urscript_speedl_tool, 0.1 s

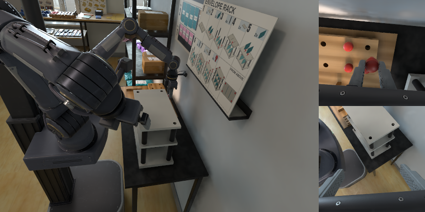R -61 326 374, 16 81 56, 96 0 -28, 110. L 123 637 1004, 0 100 0, 21 0 -98, 25. Base. Camera 772, 5 59 81, 100 -9 0

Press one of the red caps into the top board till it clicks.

speedl(in_tool([0.000, 0.000, 0.000, 0.00, 0.00, 0.00]), a=5) # right
rq_move(0) # right
speedl(in_tool([-0.063, 0.104, -0.197, 0.00, 0.00, 0.00]), a=5) # left
rq_move(255) # left
set_base([0.000, 0.000, 0.00])
